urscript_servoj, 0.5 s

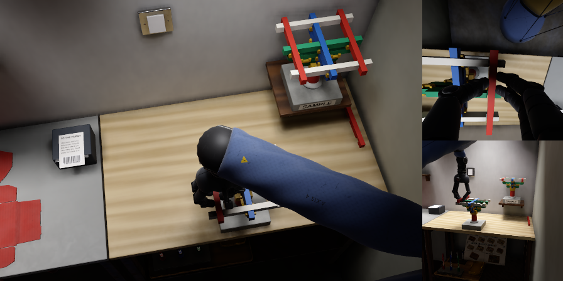R joints 130 41 -113 130 -70 25 61, 578 -156 233, 0 7 -100, -45 89 6, 10, tips 0 -18 176, 15 15 178, -15 15 178. Torso joints 574. Base. Camera 169 -286 1343, 44 15 -88, 30 -95 -1
servoj([2.2641, 0.7131, -1.9794, 2.2633, -1.2233, 0.4371, 1.0617])
rq_move(238)
set_thumb([0.000, -0.018, 0.176])
set_index([0.015, 0.015, 0.178])
set_middle([-0.015, 0.015, 0.178])
set_torso([0.574])
set_base([0.000, 0.000, 0.0000])

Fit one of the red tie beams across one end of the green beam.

servoj([2.2561, 0.7090, -1.9980, 2.2738, -1.2040, 0.4080, 1.0712])
rq_move(255)
set_thumb([0.000, -0.007, 0.172])
set_index([0.015, 0.007, 0.175])
set_middle([-0.015, 0.007, 0.175])
